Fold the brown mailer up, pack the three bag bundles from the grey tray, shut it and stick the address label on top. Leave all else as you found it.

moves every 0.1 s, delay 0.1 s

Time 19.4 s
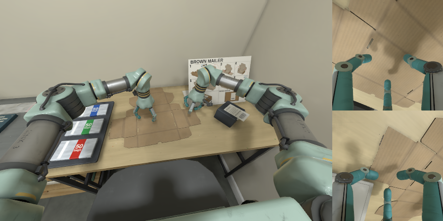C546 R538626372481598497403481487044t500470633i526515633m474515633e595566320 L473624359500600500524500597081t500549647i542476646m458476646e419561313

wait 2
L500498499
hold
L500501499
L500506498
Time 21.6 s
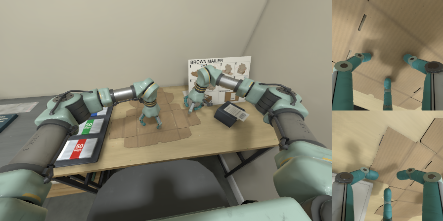C545 R538626372482598498403481487044t500470633i526515633m474515633e595566320 L483631349500600501529500596079t500549647i544476647m462478646e422567314

L514505483m490494501
L509505488500501500500i493499500m490494501
Lm490494501
Lm489494501
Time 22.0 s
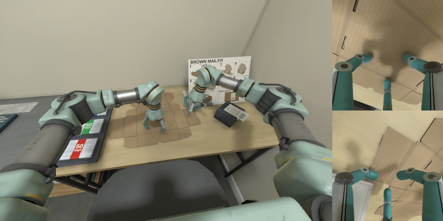C545 R538626372482598498403481487044t500470633i526515633m474515633e595566320 L486631345500600500530500595080t500549647i541475647m460477646e424568314

hold
Lm489494501
L500502496t500492495i492505495m506503494
R499499500499500499500 L501497496t500488491i490507490m510506490
R498499502498501497500 L499489498t500488491i490507489
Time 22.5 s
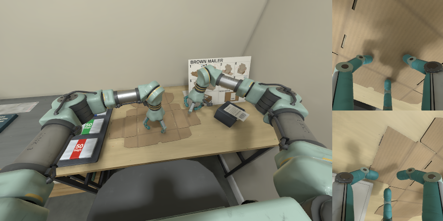C546 R538626372482598497403481487044t500470633i526515633m474515633e595566320 L487632344500600499530501595066t500542643i534479642m464479642e423568314

R497499503498501495500 L496480500501500499500t500489490i492506490m508504493
R496499504498501494500 L487480505501500498500t500489496i493505499m509505498
R496499504497501493500 L475486510501500497500t500502502i499501498m503501497
R495499504497501493500 L464493517501500496500t500503501i499501499m503502497
